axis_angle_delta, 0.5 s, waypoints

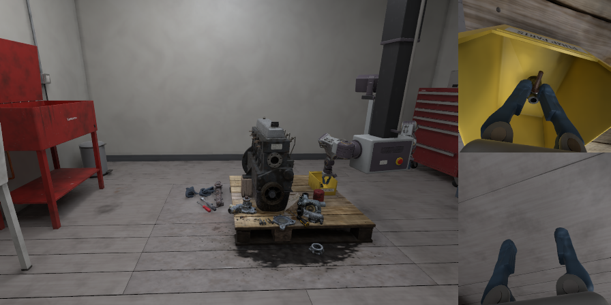R 316 -582 211, 3 -1 -100, 20 98 -1, 52. L 419 58 93, 8 0 -100, 17 98 1, 9. Base. Camera -1213 1227 854, 94 -21 -27, -22 -98 0

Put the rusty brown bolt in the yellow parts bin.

right position: 0.0 0.0 0.0; rotation: 0.92 0.38 0.05 0.1
left position: 0.8 -0.1 -7.2; rotation: -0.64 -0.77 0.00 1.5; gripper: 0.0
base: 0.0 0.0 0.0
